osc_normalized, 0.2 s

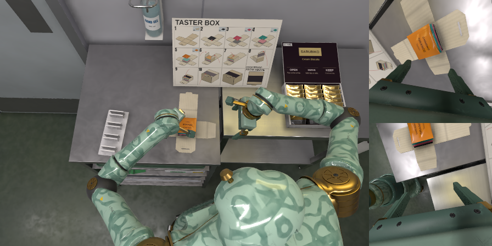R 395 -171 961, 11 23 -97, 91 -41 0, 110. L 488 52 927, 29 -17 -94, -44 85 -29, 94. Base. Camera 117 144 1934, 33 -13 -93, -35 -94 0

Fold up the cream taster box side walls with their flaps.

[0.000, 0.000, 0.000, 0.000, 0.000, 0.000, -1.00, 0.049, 0.050, -0.034, -0.013, 0.220, 0.339, -0.71, 0.000, 0.000, 0.000]
